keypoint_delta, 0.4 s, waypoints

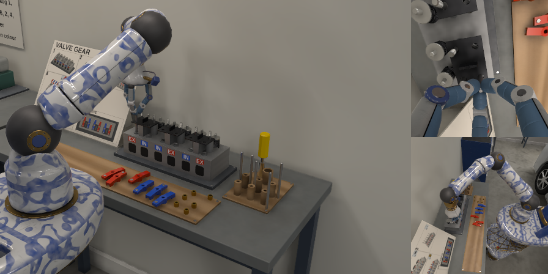R -193 584 1422, 1 100 -1, -95 1 -31, 2, tips 0 -8 146, 9 5 146, -8 5 146. Base. Camera 737, 2 43 90, 100 -4 0

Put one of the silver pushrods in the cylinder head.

R500523499495501500504501502t500510495i487492492m513494493 B500500500
